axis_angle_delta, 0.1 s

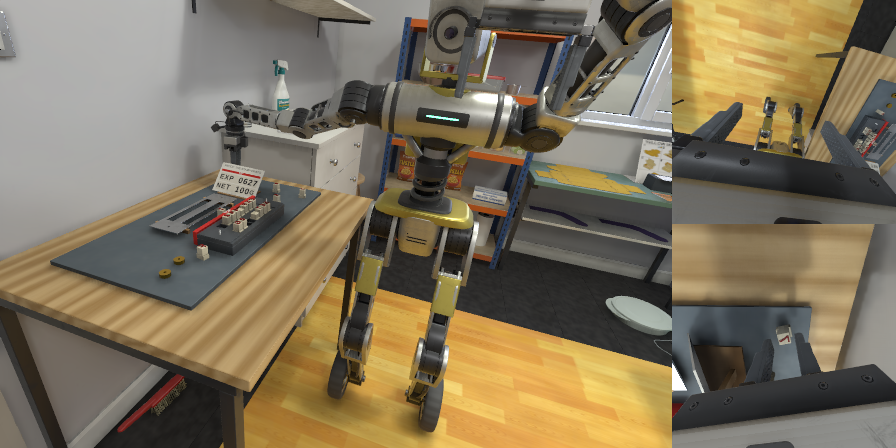R -151 -729 66, 0 0 -100, -97 -23 0, 30. L 458 84 464, 0 0 -100, 0 -100 0, 110. Base. Camera 1000 20 491, -87 -24 -43, -31 95 9

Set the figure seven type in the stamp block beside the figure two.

right position: 0.0 0.0 -1.8; rotation: -0.02 0.04 -1.00 0.6
left position: 0.0 0.0 0.0
base: 0.0 0.0 0.0
